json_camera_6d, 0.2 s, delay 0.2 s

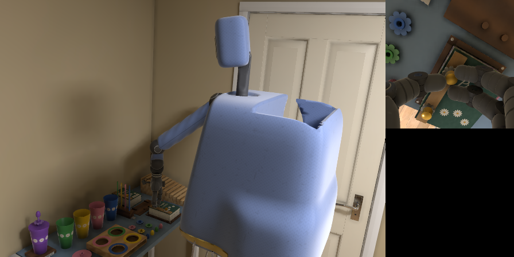R -219 452 1986, -6 97 25, 7 -25 97, 5, tips 0 -16 159, 15 15 161, -15 8 159. Base. Camera 1034, 6 -96 -26
{"arm": {"position": [-0.219, 0.452, 1.986], "rotation": [-0.996, -0.072, 0.056, 0.072, -0.248, 0.966], "gripper": 0.005, "thumb": [0.000, -0.016, 0.159], "index": [0.015, 0.015, 0.161], "middle": [-0.015, 0.008, 0.159]}, "base": [0.000, 0.000, 0.000]}

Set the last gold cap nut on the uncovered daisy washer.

{"arm": {"position": [-0.219, 0.458, 1.985], "rotation": [-0.942, -0.135, 0.307, 0.331, -0.218, 0.918], "gripper": 0.002, "thumb": [0.000, -0.015, 0.157], "index": [0.015, 0.012, 0.159], "middle": [-0.015, 0.008, 0.159]}, "base": [0.000, 0.000, 0.000]}
